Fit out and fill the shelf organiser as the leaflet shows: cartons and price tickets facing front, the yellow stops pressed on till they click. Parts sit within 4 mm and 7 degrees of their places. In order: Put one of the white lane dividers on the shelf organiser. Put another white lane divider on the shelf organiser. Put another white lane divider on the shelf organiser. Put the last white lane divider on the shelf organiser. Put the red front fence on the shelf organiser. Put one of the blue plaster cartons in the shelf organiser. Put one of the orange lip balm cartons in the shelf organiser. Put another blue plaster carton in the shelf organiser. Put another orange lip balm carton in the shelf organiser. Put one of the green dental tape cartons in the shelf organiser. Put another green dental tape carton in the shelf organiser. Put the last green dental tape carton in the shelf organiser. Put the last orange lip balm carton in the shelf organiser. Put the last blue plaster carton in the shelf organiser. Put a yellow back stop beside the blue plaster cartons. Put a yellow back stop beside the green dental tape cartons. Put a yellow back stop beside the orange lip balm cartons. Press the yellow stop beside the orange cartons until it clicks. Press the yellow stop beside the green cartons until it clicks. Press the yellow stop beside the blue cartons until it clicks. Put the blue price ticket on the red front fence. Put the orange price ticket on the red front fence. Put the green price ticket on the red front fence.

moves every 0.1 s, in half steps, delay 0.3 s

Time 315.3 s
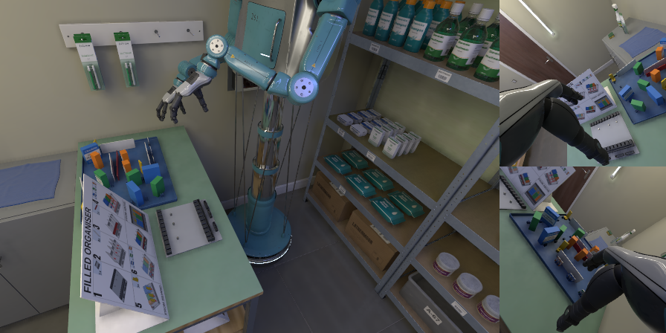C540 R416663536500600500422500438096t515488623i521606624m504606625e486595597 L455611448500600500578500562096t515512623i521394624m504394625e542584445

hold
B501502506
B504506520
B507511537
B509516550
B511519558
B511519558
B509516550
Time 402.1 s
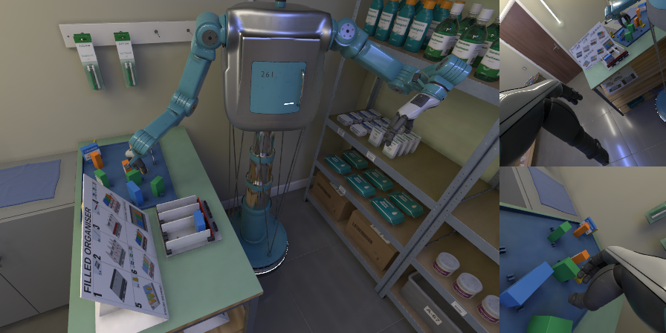C540 R395684461513598515426499567032t515524625i521570625m504570626e439630504 L621609426500600500584500554096t515512623i521394624m504394625e653591499

R438516548510510489500
R464516527506504495500
R485508511
hold
R500500500500500500500
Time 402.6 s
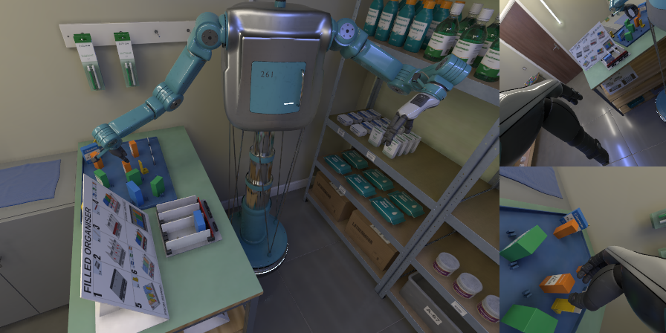C540 R373686479530593523438500578032t515524625i521570625m504570626e424622500 L621609426500600500584500554096t515512623i521394624m504394625e653591499

hold
hold
R502518499499502503500t500495500i500505500m500505500
R502536499
R501540497
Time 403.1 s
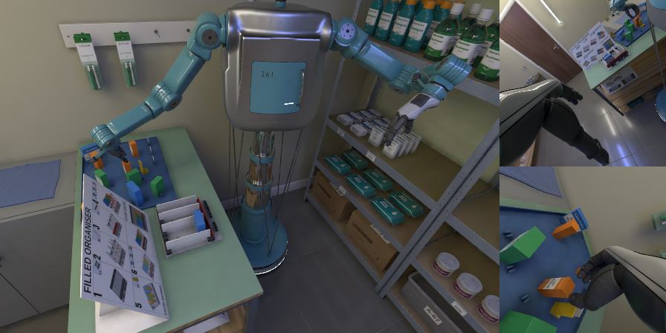C540 R372687480530592524438500578032t515524625i521570625m504570626e423621499 L621609426500600500584500554096t515512623i521394624m504394625e653591499

R499534498
R500520500
R500506500
hold
hold
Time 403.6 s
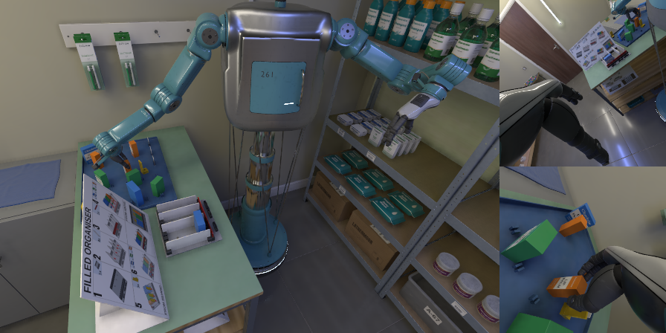C540 R372695479530593523438500579041t515519625i521575625m504575626e424622495 L621609426500600500584500554096t515512623i521394624m504394625e653591499

Rt500507500i500495500m500494500
hold
Ri500495500m500494500
Rt500505500i500495500m500494499
Rt500505500i500495500m500494499
Rt500500499i500497500m500499500
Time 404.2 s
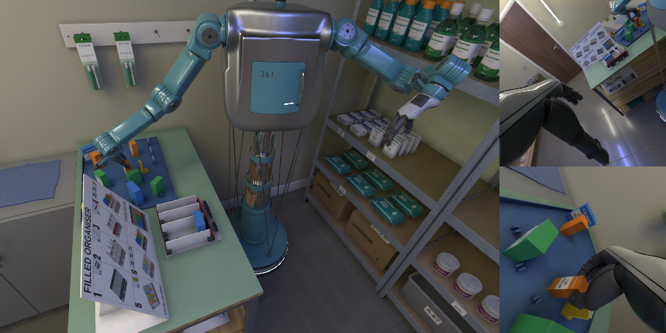C540 R372695479529593523438500579031t515524625i521571625m504570626e424622494 L621609426500600500584500554096t515512623i521394624m504394625e653591499

Rt500505498i500498499m500499499
Rt501509498i500496499m500498499
Rt501513497i500495498m500496498
Rt501511498i500494499
hold
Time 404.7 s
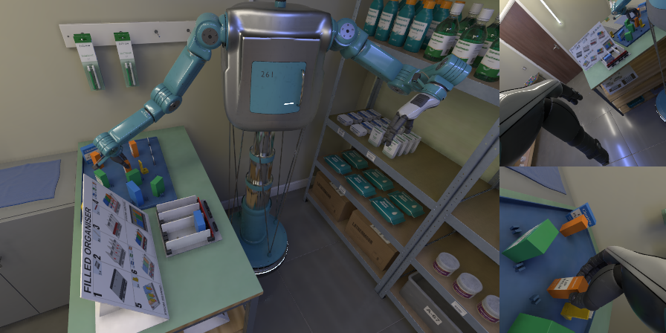C540 R372695479529593523438500579028t515525624i521568625m504568626e424622494 L621609426500600500584500554096t515512623i521394624m504394625e653591499

hold
R500478500
R501452497498498501500
R507424490498484501500
R518408481498466501500e498498564
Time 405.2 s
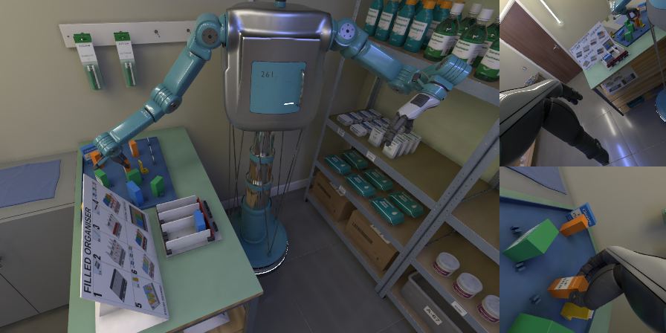C540 R372695479530593523438500579027t515526624i521568626m504568625e424622494 L621609426500600500584500554096t515512623i521394624m504394625e653591499

R535416465496440502500e501494574
R551436453495420502500e503492575
R562456448494410501500e502486573
R564468447493406499500
R566478446494404496500
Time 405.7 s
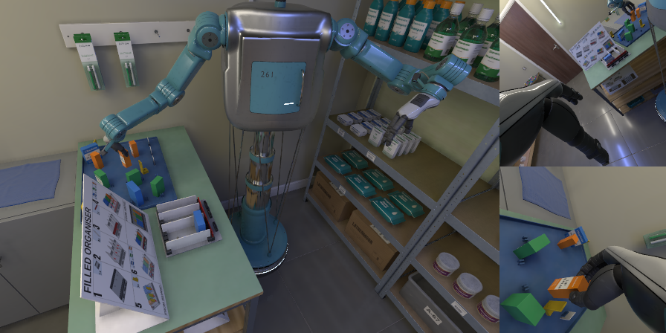C540 R377674474518594528416500554027t515526624i521568626m504568625e424622508 L621609426500600500584500554096t515512623i521394624m504394625e653592499

R570484446494404496500
R573486447496406495500e474458545
R577488448497406497500e465452535
R584490447498404496500e462450524
R589490449498404496500e458450510
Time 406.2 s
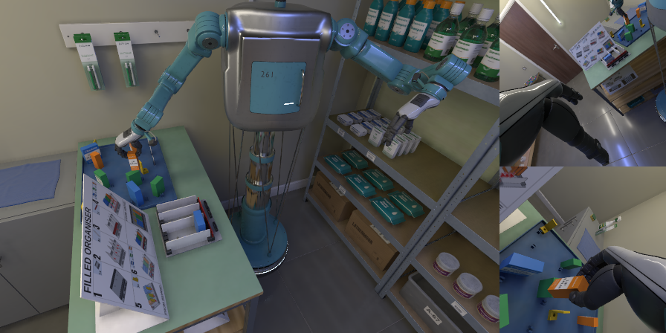C540 R393667460493596528405501470027t515526624i521568626m504568625e423616526 L621609426500600500584500554096t515512623i521394624m504394625e653592499

R595490448499404498500e453452493
R604490449500406500500e451456474
R618490449499406503500e454466453
R626494450498408505500e461480434
R627506456497418508500
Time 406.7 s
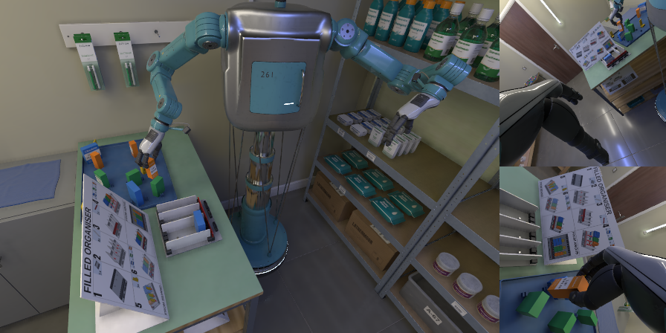C540 R416664445474596513462502408027t515526624i521568626m504568625e413603530 L621609426500600500584500554096t515512623i521394624m504394625e653592499

R620520464495430509500
R586538477496454506500
R547544488497476503500
R520530495498490501500
R505512498
